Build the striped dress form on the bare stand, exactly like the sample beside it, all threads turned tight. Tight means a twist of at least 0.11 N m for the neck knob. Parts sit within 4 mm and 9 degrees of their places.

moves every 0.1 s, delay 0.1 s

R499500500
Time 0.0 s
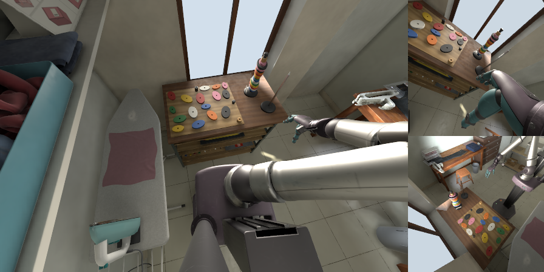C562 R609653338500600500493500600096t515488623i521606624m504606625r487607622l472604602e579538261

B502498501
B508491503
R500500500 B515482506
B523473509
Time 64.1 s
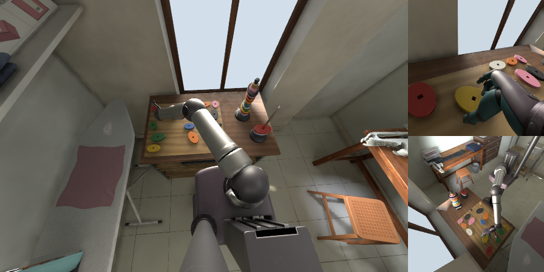C562 R431717414469591528568500574059t515496624i515596625m506544574r490540566l479539560e489616340

hold
R502508499t500506500i500495500
R503516499
R502519499t500506500i500495500
R502514499t500506500i500495500
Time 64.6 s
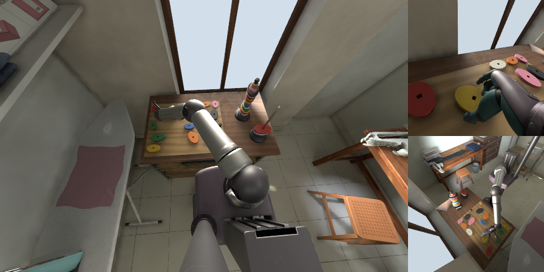C562 R431719414469591528568500574052t515501624i515592625m506544574r490540566l479539560e488618340

R501507499t500506500i500495500
Rt500506500i500495500
Rt500504500
Rt500511500i501490500m500500498r500500498l500501498
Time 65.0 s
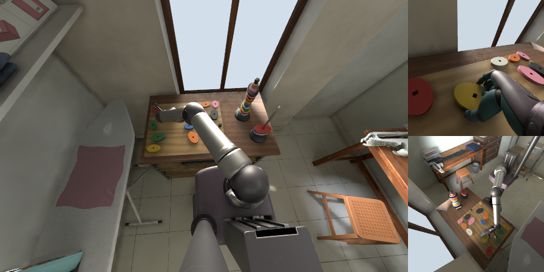C562 R432723414469591528568500574046t515505624i515589625m506544574r490540566l479539560e488621339

Rt500517500i501483500m500500497r500500497l501500497
Rt500519500i501482500m500500497l501500497
Rt500520499i501481499m500500497r500500497l501500497
Rm500500497r500500497
Rm500500497l500500498
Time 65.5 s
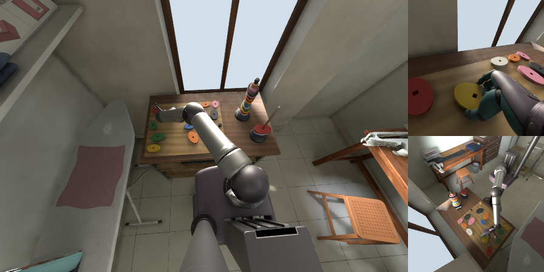C562 R431723414469591528568500574044t515506625i515587625m506544570r491540562l479539556e488621339

R502497499m500500497r500500497l500500498
R505486498500498500500
R511472497500496500500m500500497r499501497l500501498
R522457495501490500500
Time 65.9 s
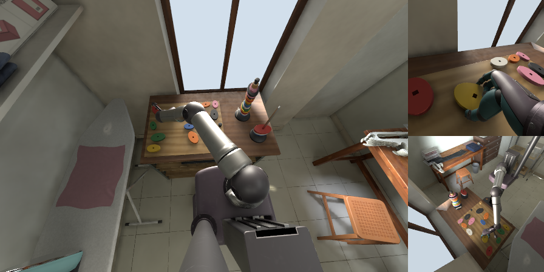C562 R432721414469591528567500574044t515506624i515587625m506544567r491540559l479539553e488620339

R534449492500485500500m500500497
R544447489500481500500m500501498r500501499l500501499
R550448488500479500500
R554451486500478500500
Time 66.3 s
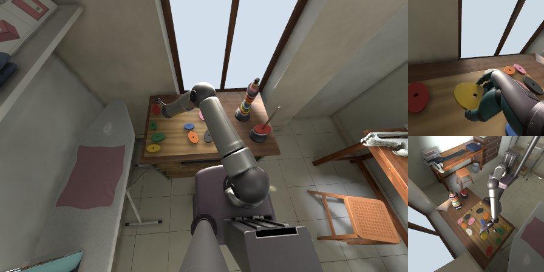C562 R442705412464591523554500584045t514506624i515587625m506544564r490541557l478541552e498598344

R556454485499479500500t502520499m500501499r500501499l500501499
R558458483499481500500
R559460483499483500500
R560462483499486500500
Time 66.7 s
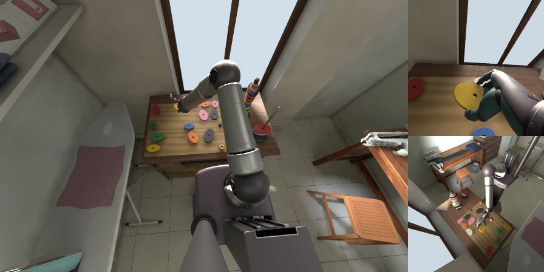C562 R460690407460591514532499595045t515506625i515587625m506545563r490542556l478542551e516576343

R561463483499488500500
R561464483500489500500
R561465483500490500500
R562466484500491500500
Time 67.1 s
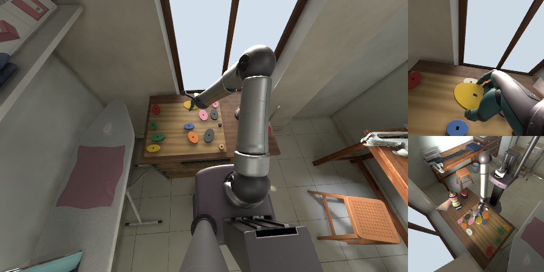C562 R482677401459591508517500598045t515506625i515587625m506545563r490542556l478542551e540559335

R562467483500493500500
R563467483500493500500
R563467483500494501500
R563468483499494501500
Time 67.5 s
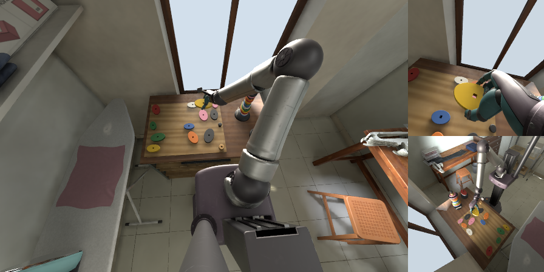C562 R502666396458591504509500600045t515506625i515587625m506545563r490542556l478542551e559551323

R563469483499495500500
R563469483500495500500
R563469483500495500500
R564470482500496500500
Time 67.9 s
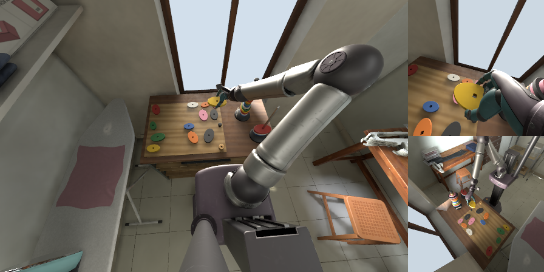C562 R520657391458591502504500600045t515506625i515587625m506545563r490542556l478542551e571547311

R564471482500496500500
R564471482500496500500e526496451
R564472483500496500500t500520498r500501499e521498454
R564472483500496501500e517499458
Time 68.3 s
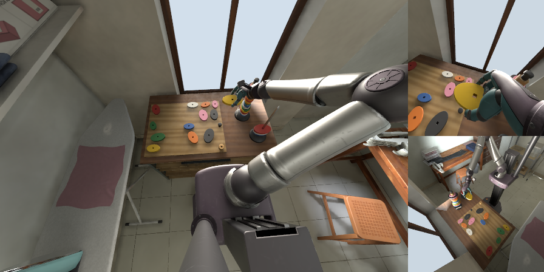C562 R544646385458591500499500600045t515506625i515587625m506545563r490543556l478542551e584545290

R564474482500496501500
R565475481
R566478481500497500500
R567483481
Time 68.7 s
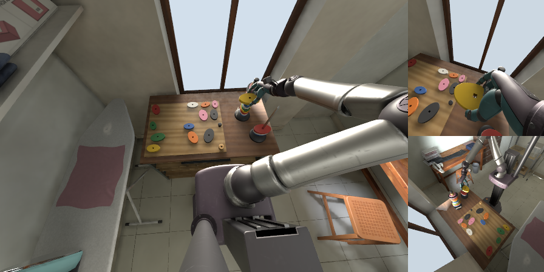C562 R563639380458591498496500600045t514506624i515587625m506545563r490543555l478542551e588545280

R567489481
R567496481
R565502482
R556506484
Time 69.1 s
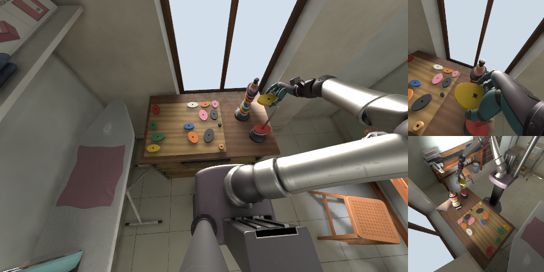C562 R585635374458591498494500600045t514506624i515587625m506545563r490543555l478542551e592548273

R543508487
R526506492
hold
hold
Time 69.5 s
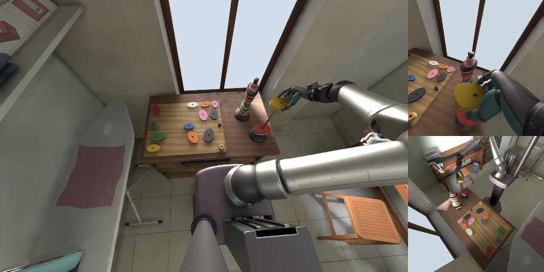C562 R599638370458591498494500600045t514506624i515587625m506545563r490543555l478542551e598554270

hold
Rt502519499
hold
R498502499
R497507499
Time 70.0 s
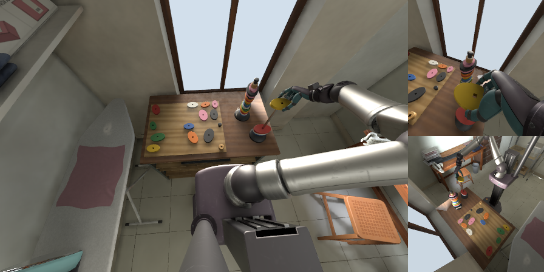C562 R600638370458591498494500600045t515506624i515587625m506545563r490543555l478542551e598554270

R496514499500500499500
R497519499
R498527499
R499535499
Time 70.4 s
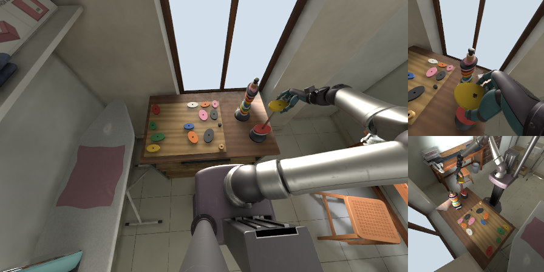C562 R599643370458591497494500600045t515506624i515587625m506545563r490543555l478542551e599555271

R499547499
R499557499
R499565499
R499569499
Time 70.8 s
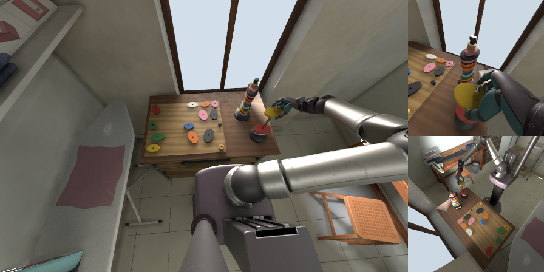C562 R599659370458591497494500600045t515506624i515587625m506545563r490543555l478542551e605562273

R499570499
R499570499
R499565499
R498557499
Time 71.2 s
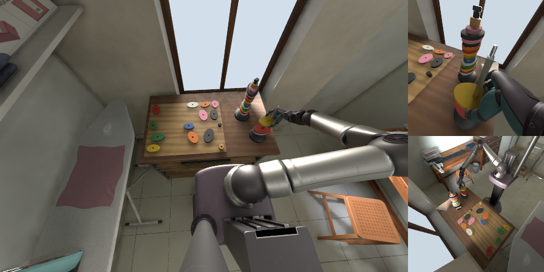C562 R599685370458591497494500600045t515506624i515587625m506545563r490543555l478542551e614582278

R499545499
R498532499
R499521499
hold
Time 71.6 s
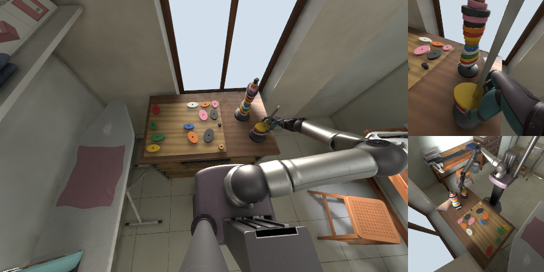C562 R599698370458591497494500600045t515506624i515587625m506545563r490543555l478542551e617592280

hold
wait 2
R499500499t500515500i501486500
R500498499t500505500i500495500
R502486500t500499500i500501500
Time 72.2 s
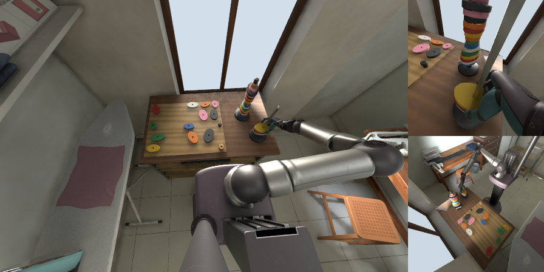C562 R599699370459591498494500600046t515506624i515587625m506545563r490543555l478542551e618593280

R505471500t500497500i500503500
R506452502500501500500t500495500i500505500
R507439502t500494500i500506500m500499505r500498504l500498504
R506432503t500496500i500504500m500498507r500499503l500499503
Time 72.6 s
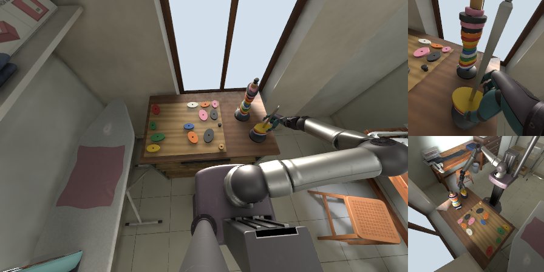C562 R601687371459591498495500600053t515501624i514593625m506545564r490543556l478541551e615583278

R506429503m500498507r500498507l501498506
R504429503m500500506r500499504l501500503
R502429504m500500505l500500503
R494432505r500500502l500500502
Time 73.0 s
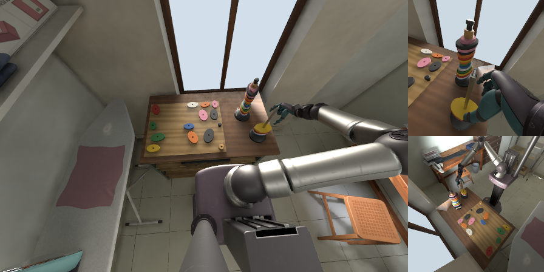C562 R603666372459591498495500600055t515499624i514595625m506544572r490541562l479540556e610571276

R484438506t500501500e477465494
R468453507500498501500r500500502
R454470507r500500502l500500501
R443491507500497500500
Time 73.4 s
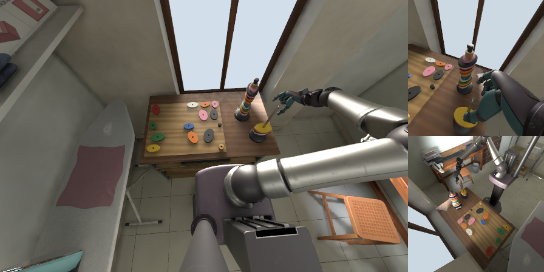C562 R595646375458591497494500600054t515500624i514595625m506543574r490541564l478540558e601557275

R436506507500496500500r500500502
R434519506500496500500
R435526505500496500500l501499501
R435530504500497500500
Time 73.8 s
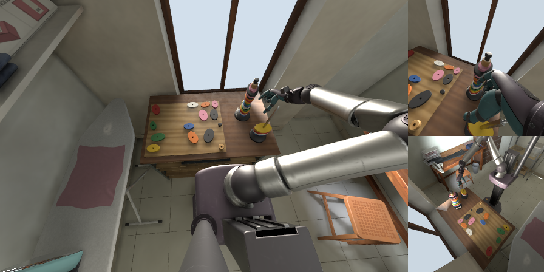C562 R577649377459591496490500600054t515500624i514595625m506543574r490541566l478540559e598555278

R436531504500497500500
R435530502500497500500
R435529501
R434528499501498500500
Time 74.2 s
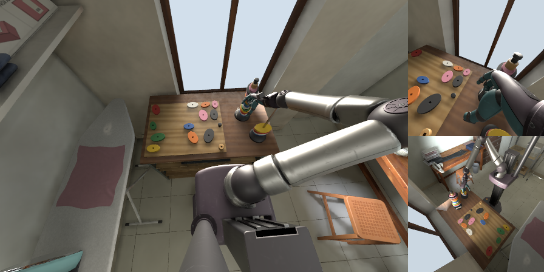C562 R553661378459591494486501599054t515500624i514595625m506543574r490541566l479539560e597558289

R434527498501498500500
R433525497
R433524495500498500500
R432522493500498500500
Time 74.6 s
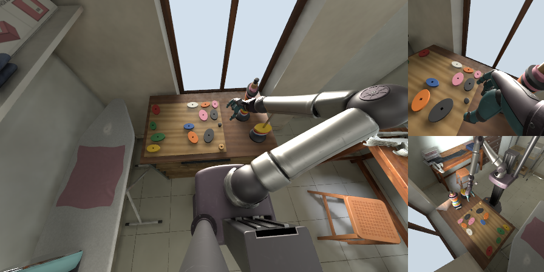C562 R534669378459591493484500599054t515500624i514595625m506543574r490541566l479539560e596561299

R432520492
R432518491
R432518490500499500500
R432518489
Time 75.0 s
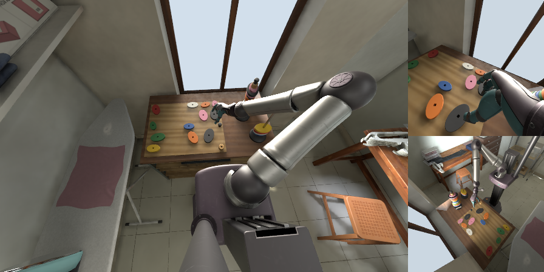C562 R512676376459591493483500599054t515500624i514595625m506543574r490541566l479539560e588564314

R432518489e461518546
R433519489
R433519490500499500500
R433520490
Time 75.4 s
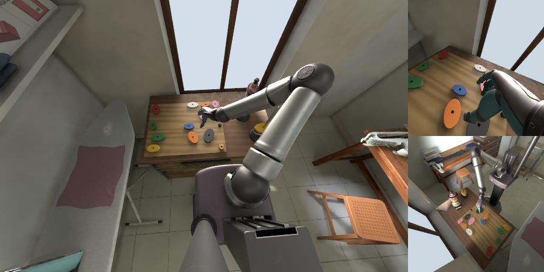C562 R486683372459591492482501598054t515500624i514595625m506543574r490541566l479539560e572571333

R433521491501499500500
R433522490e445528533
R433523491e443530529
R434523492500499500500e442530524
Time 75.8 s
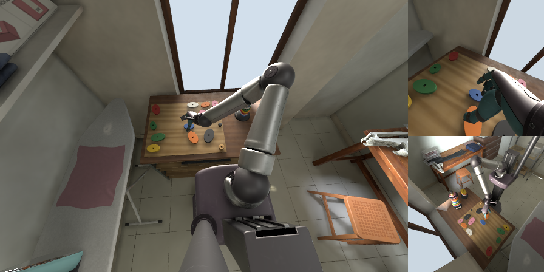C562 R467689370459591492481500598054t515500624i514595625m506543574r490541566l479539560e558577342

R434523492e441531520
R435524492
R435525492
R436527492
